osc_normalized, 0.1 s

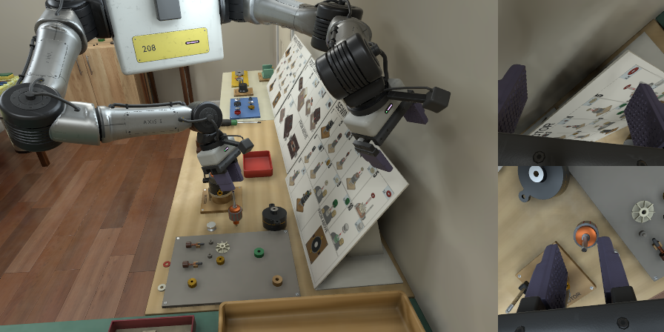R 427 31 943, 26 23 -94, 64 -77 -1, 32. L 702 254 1131, 11 60 -79, 21 -79 -57, 94. Base. Camera 1088 -167 1415, -79 30 -53, 38 92 -5

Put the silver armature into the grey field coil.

[0.000, -0.005, -0.025, 0.000, 0.000, 0.000, 0.32, 0.000, 0.000, 0.000, 0.000, 0.000, 0.000, -1.00, 0.000, 0.000, 0.000]
